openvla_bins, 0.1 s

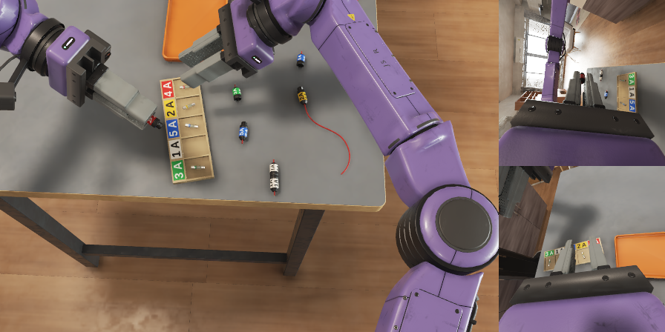R -83 -142 785, -81 37 46, -13 -87 47, 28. L -133 -66 675, 82 57 9, -29 29 91, 11. Camera 769, 0 -36 -93

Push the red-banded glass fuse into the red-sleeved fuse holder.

128 130 133 129 128 129 77 128 128 128 128 128 128 0
